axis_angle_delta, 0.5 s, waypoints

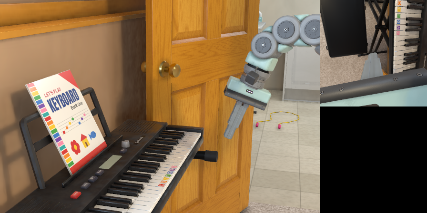R 674 113 837, 35 7 -94, 92 16 35, 0. Base. Camera 558 1256 1203, 25 -94 -25, -97 -26 0

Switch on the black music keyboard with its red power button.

position: 0.1 0.0 0.0; rotation: -0.43 0.90 -0.12 0.1; gripper: 0.1
base: 12.0 5.4 4.5
